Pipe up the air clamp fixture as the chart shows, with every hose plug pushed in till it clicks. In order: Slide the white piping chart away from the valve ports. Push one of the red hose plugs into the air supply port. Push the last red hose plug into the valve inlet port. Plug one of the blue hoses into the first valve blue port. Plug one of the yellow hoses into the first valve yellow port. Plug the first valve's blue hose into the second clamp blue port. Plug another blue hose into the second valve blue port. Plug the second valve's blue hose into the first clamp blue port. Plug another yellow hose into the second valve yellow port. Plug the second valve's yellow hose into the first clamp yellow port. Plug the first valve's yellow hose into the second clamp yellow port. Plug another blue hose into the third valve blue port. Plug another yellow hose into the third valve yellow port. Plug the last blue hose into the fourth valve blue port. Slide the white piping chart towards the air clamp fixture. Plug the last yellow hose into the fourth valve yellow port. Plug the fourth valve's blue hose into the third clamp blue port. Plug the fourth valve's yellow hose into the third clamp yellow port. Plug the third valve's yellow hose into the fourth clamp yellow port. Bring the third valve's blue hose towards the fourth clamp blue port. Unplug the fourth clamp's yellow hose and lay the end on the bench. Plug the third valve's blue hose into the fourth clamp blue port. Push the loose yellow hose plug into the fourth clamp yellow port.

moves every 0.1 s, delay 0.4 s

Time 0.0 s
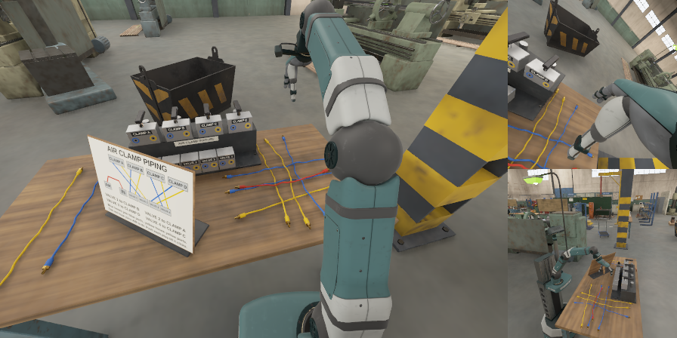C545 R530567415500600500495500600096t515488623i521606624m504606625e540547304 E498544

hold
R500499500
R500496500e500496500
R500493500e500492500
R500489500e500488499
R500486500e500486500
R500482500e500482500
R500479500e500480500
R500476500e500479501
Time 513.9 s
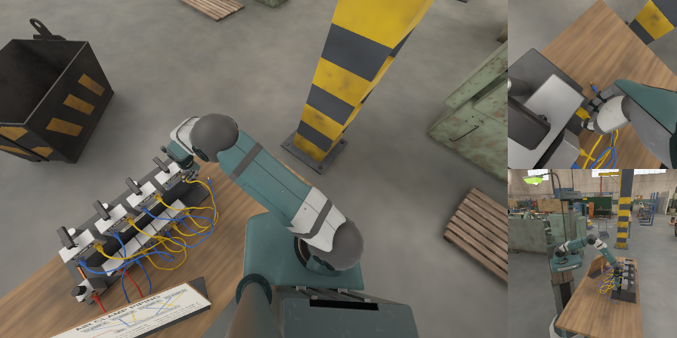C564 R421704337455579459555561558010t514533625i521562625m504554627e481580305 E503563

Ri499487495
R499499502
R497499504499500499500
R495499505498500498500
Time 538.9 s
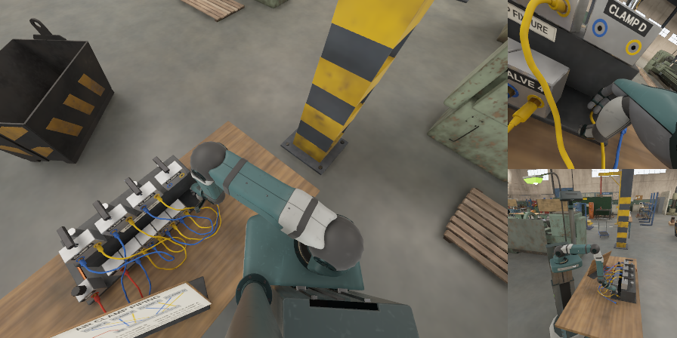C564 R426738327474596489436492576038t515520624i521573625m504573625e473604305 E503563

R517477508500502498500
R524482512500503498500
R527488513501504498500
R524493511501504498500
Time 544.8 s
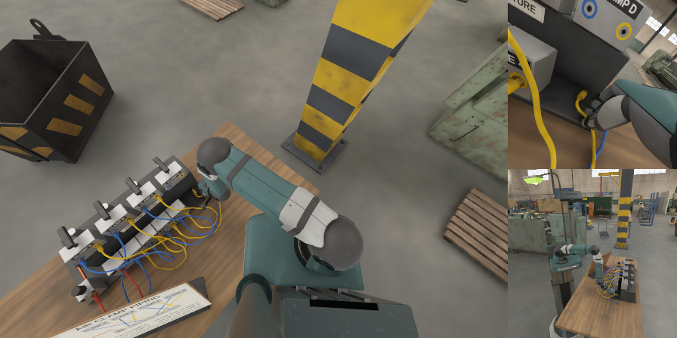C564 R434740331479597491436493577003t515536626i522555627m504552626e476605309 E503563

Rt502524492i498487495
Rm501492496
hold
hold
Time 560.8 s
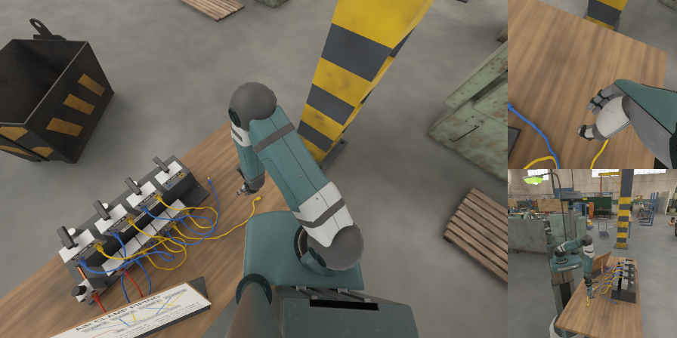C564 R482719328440577480561561551031t515522624i521568626m504568625e498574320 E503563

R467500515513469498500t500505500i500494500m500495500
R467503516513469498500t500505500i500494500m500495500
R467505516514470498500t500505500i500493500m500494500
R467505515515470497500t500505500m500494500
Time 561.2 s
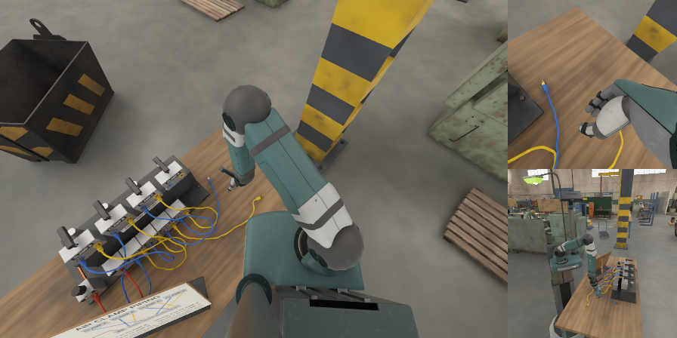C564 R468718335455583466525548584018t515528625i521560626m504562626e495574317 E503563

R468505515515470497500t500505500i500496499m500494500
R468505515516470496500t500505500
R468505514517471496500t500505500
R469505513517472496500t500506500
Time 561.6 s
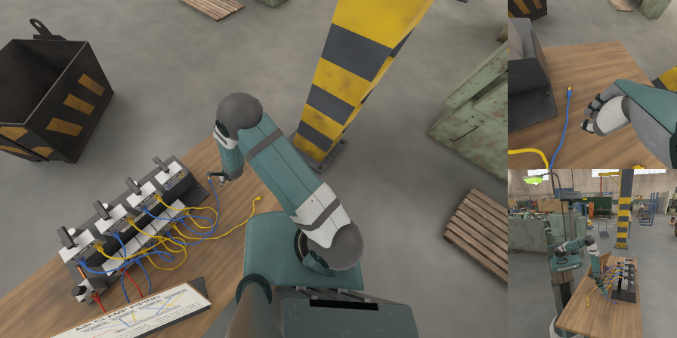C564 R456720340471590467491532594007t515533625i521554626m504556626e491579316 E503563

R470507512516474496500t500506500m500499500
R476515509513479497500t500505498i500496499m500498499
R482521505510485498500t501510496i499493497m500496498
R489522502506491499500t500503498i500496498m500499499
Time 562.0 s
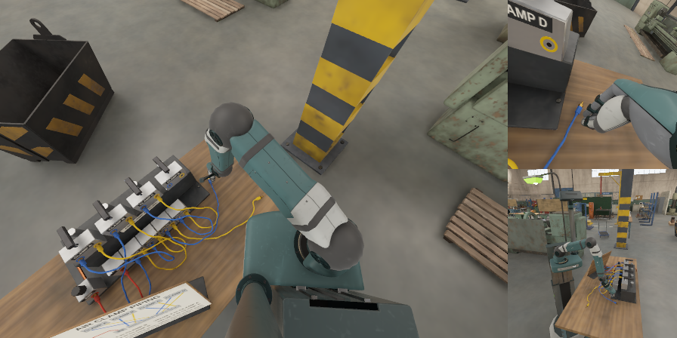C564 R443722347488597480452512587000t516538625i521551625m504551626e486585315 E503563

R495518500t500503499i500497499
R499510499
hold
hold
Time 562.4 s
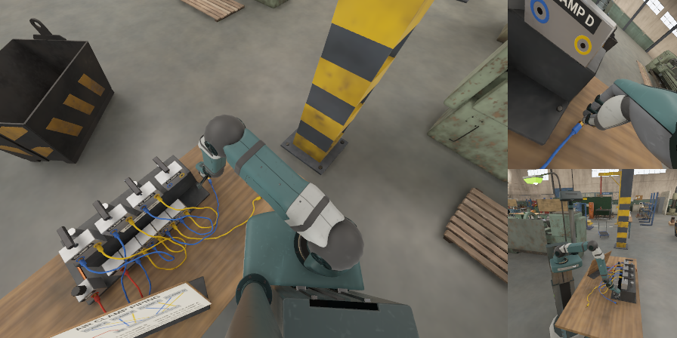C564 R434729351497600495430501571000t515541624i521551625m504549625e482595315 E503563

R499508498
R498516497500499500500
R497525497
R498528498
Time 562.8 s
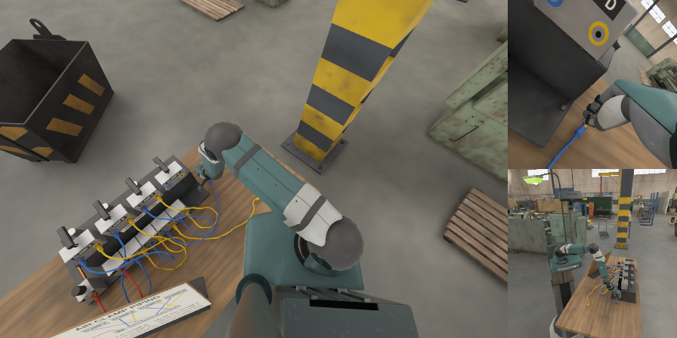C564 R433732351497600496429501570000t515541624i521551626m504550625e482597315 E503563

R507522504500502500500
R517512511500504500500
R526505515501505500500
R531502514501506500500
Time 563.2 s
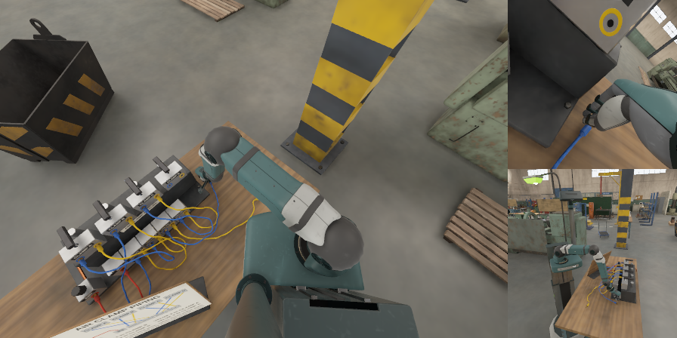C564 R433740350497600496428501570000t515541624i521551626m504550625e480606315 E503563

R532500512500507500500
R532499509500507500500
R534500507500506500500
R535500505500506500500
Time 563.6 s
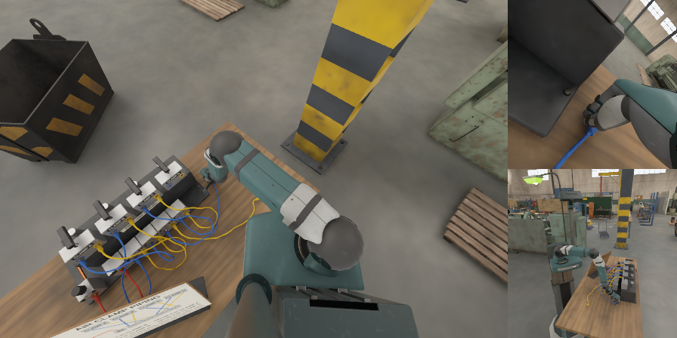C564 R440745354497600496432501573000t515541624i521551626m504550625e484608320 E503563

R534500503500506500500
R535500501500506500500
R535500498500505500500t501507498i499495498m500499499
R534500495500505499500
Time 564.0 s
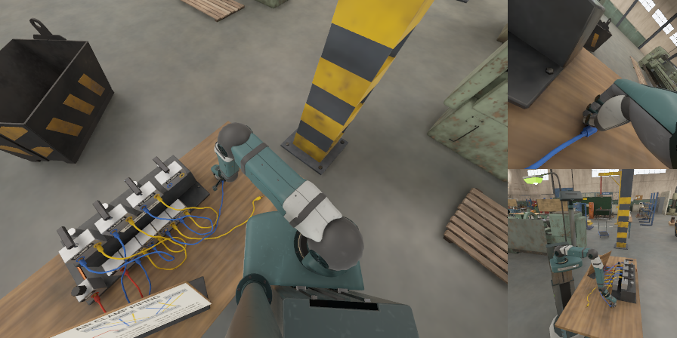C564 R453745357496600496439501579000t515541624i521551626m504550625e490606325 E503563

R534500492500505500500t501506498
R533500490500505500500m500499500
R532500488500505500500
R530499487500504500500
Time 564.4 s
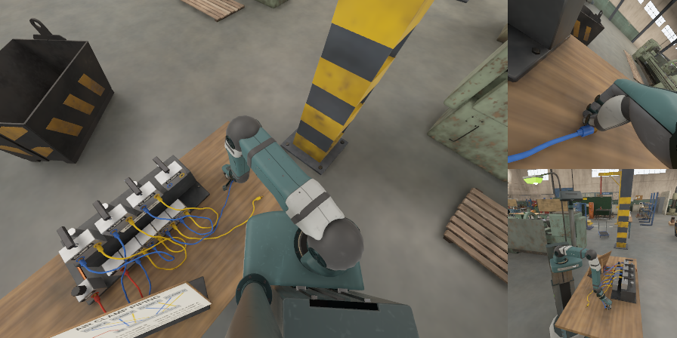C564 R467745357496600497446500584000t515541624i521551625m504549624e495605329 E503563

R525494488500503499500t501503499i500497499
R518488491500502499500
R509480496
R502476500500501500500i500497499
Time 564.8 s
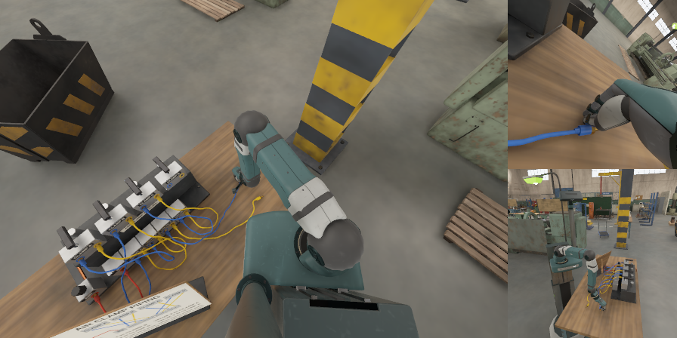C564 R481745353495600497452500588000t515541624i521551625m504549625e500604332 E503563

R498478503t500503499
R498484502
R499492501
hold
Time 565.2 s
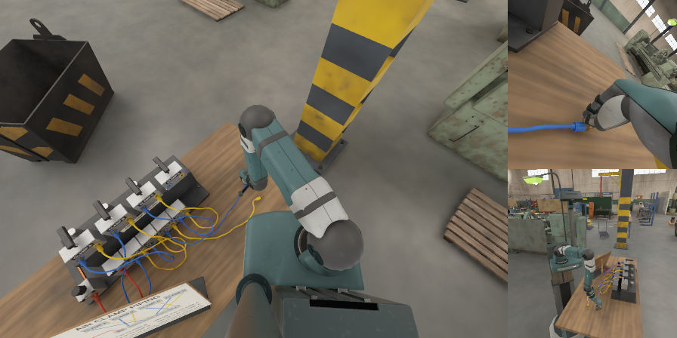C564 R487738350496600498454500589000t515541624i521551626m504549625e502597332 E503563

R500500500
hold
R500501500
R497507501500499500500t501504499i499497499
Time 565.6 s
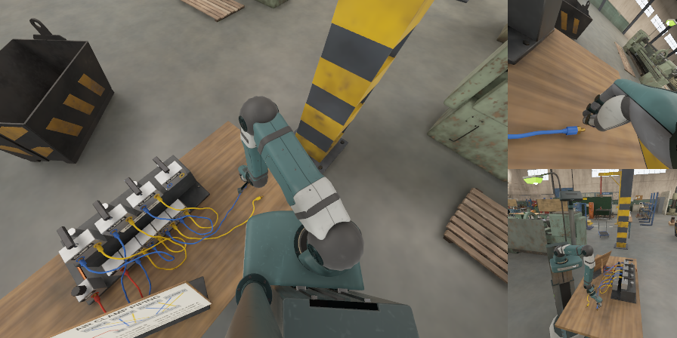C564 R486733351495600498455500589000t515541624i522551626m504549625e503592331 E503563

R493514501
R491522502500498500500
R494526501
R504522495500500500500t500503499i500497499
R516513489500502500500
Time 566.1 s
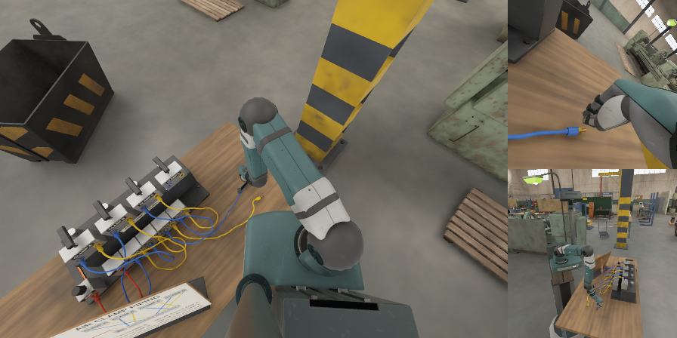C564 R485736351495600497454500589000t515541624i521551626m504549625e502595332 E503563

R524506484500503500500
R526500483500504500500
R521493485500503500500
R513485490500502500500
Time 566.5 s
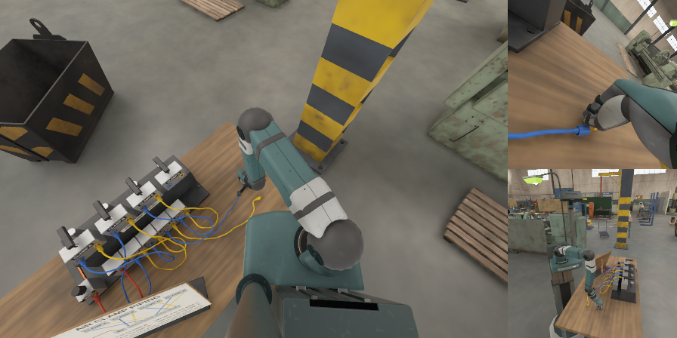C564 R486744349496600497454501589000t515541624i521551626m504549625e501604333 E503563

R505478497
R500475502
R498479503
R498485502
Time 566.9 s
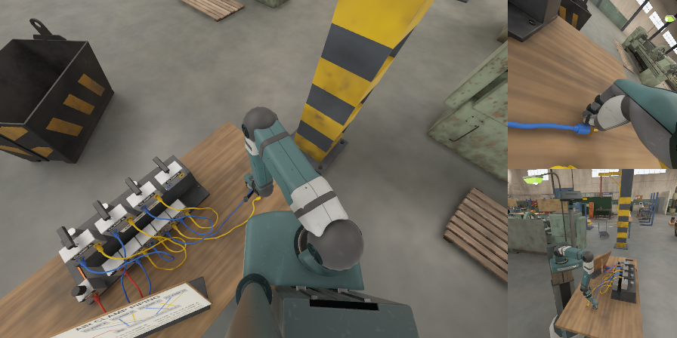C564 R495741343495600498458500591000t515541624i521551626m504549625e504602334 E503563

R498492501
hold
R500499500
Rt501504499
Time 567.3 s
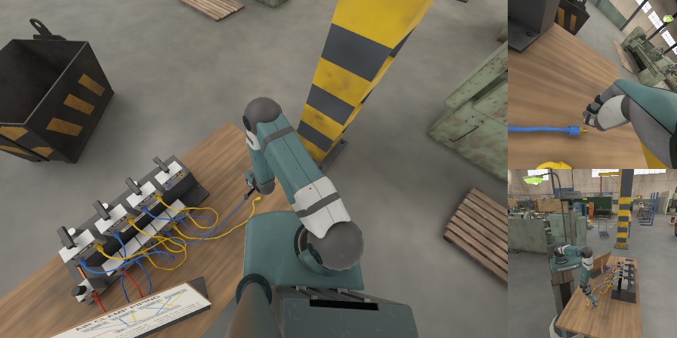C564 R494733344495600498458500591000t515541624i521551626m504549625e505594333 E503563

Rt501503499m500501500
R500500500497504501500t501499500i500502500m500505501
R501499500493509503500t500491501i501514502m500511501
R501498501489515505500t500485500i501516500m500515500
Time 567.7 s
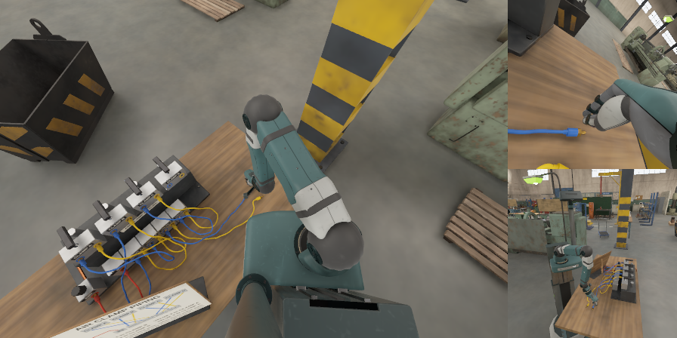C564 R494732344495600497458500591000t515541624i521551626m504549625e505592333 E503563

R502498500486520506500t500486500i499516500m500515500
R502498500484524506500i499507499
R502498500482526506500i499503499
R502497500482528505500m500501500
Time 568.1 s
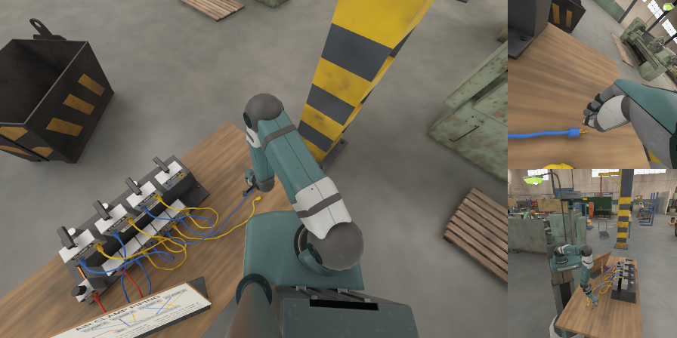C564 R494732344491599489469507595011t515534625i522561627m504559625e506591333 E503563

R503497500483529504500
R503497499484529503500
R503497499484529502500
R503497498484530500500
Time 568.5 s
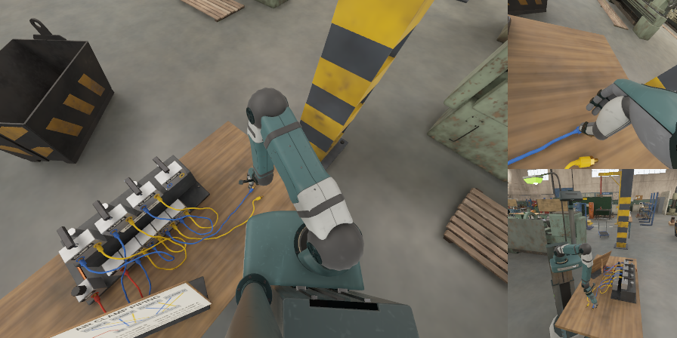C564 R494731343475593472503530595028t515525624i521568625m504569625e508586332 E503563

R502497498485530499500
R502497498486530498500
R502497498486530496500
R501497497486530495500
